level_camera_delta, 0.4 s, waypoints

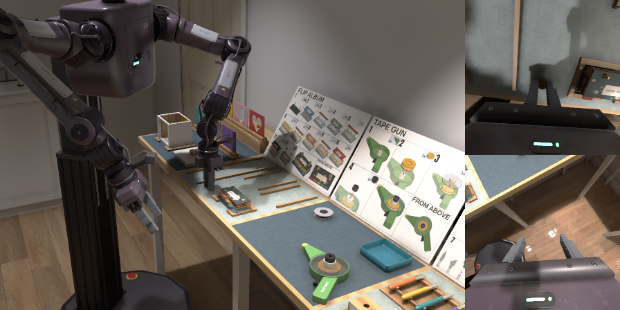R -191 626 1116, 50 87 2, 4 0 -100, 71. L -78 756 1584, 0 100 0, 53 0 -85, 15. Camera 771, 0 38 93, 100 0 0

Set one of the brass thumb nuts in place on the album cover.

R500500500 L504448497500498500497
